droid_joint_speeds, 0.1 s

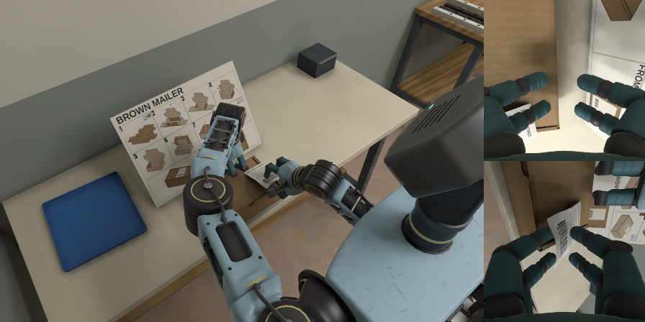R joints -4 -3 -35 131 -29 -88 25, 451 -78 930, 71 -3 -70, 70 -2 72, 18, tips 18 -20 131, 19 14 131, -19 13 131, -19 -18 131. L joints 84 -4 -98 44 85 -74 -132, 597 -16 890, 15 -1 -99, 99 -3 15, 27, tips 19 20 109, 19 -24 113, -19 -23 112, -19 19 109. Torso joints 703. Base. Camera -3 357 1720, 53 -38 -75, -60 -80 -2

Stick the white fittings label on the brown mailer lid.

[0.18, -0.26, -0.28, -0.51, -0.35, 0.15, 0.29, 0.84, 0.000, 0.000, 0.000, 0.000, 0.000, 0.000, 0.000, 0.000, 0.000, 0.000, 0.000, 0.000, 0.05, 0.00, -0.11, 0.02, 0.12, 0.05, 0.01, 0.79, 0.000, 0.000, 0.000, 0.000, 0.000, 0.000, 0.000, 0.000, 0.000, 0.000, 0.000, 0.000, 0.000, 0.000, 0.000, 0.00]
